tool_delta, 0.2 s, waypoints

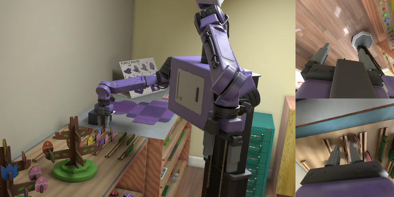R -206 715 1920, 0 100 0, 96 0 -27, 32. L 218 411 898, 0 100 0, -44 0 90, 94. Base. Camera 1560, 2 27 96, 100 -6 0

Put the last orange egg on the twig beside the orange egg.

R500500502500501500468 L500500500 B500500500
